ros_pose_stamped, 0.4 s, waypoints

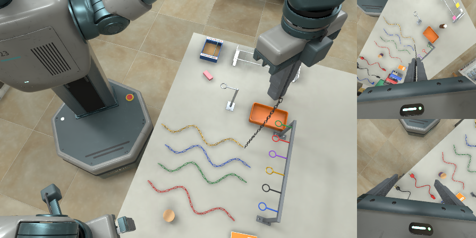R 640 63 177, 0 0 -100, 0 100 0, 128. L 513 513 368, 13 8 -99, -19 98 5, 5. Camera 678 240 797, -38 13 -92, 35 94 -1
right_pose: {position: {x: 0.6400, y: 0.0634, z: 0.1772}, orientation: {x: -0.001, y: -1.000, z: 0.001, w: 0.001}}
right_gripper: {position: 0.1280}
left_pose: {position: {x: 0.5131, y: 0.5129, z: 0.3684}, orientation: {x: -0.091, y: 0.993, z: 0.033, w: 0.066}}
left_gripper: {position: 0.0049}

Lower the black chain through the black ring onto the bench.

right_pose: {position: {x: 0.6398, y: 0.0631, z: 0.1774}, orientation: {x: -0.001, y: -1.000, z: 0.000, w: 0.001}}
left_pose: {position: {x: 0.5975, y: 0.4827, z: 0.4617}, orientation: {x: -0.133, y: 0.977, z: 0.042, w: 0.160}}
left_gripper: {position: 0.0000}
